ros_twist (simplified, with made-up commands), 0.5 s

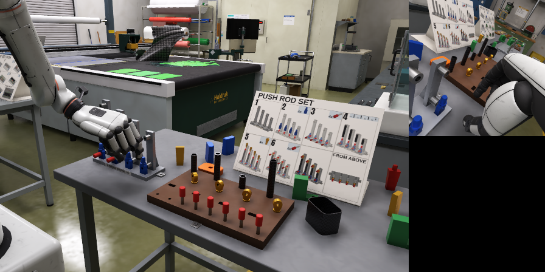R 564 139 80, 30 -17 -94, 27 -93 26, 25, tips 21 34 176, 22 99 178, 9 62 105, -14 57 93, -30 56 84. Base. Camera -54 -539 462, 79 51 -33, 55 -83 2

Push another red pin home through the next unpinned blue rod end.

twist: {linear: {x: -0.009, y: -0.196, z: 0.018}, angular: {x: -0.29, y: 0.80, z: 0.28}}
gripper: {position: 0.025}
thumb: {thumb_x: 0.000, thumb_y: 0.000, thumb_z: 0.000}
index: {index_x: 0.000, index_y: 0.000, index_z: 0.000}
middle: {middle_x: 0.000, middle_y: 0.000, middle_z: 0.000}
ring: {ring_x: 0.000, ring_y: 0.000, ring_z: 0.000}
little: {little_x: 0.000, little_y: 0.000, little_z: 0.000}
cmd_vel: {linear: {x: 0.000, y: 0.000}, angular: {z: 0.000}}
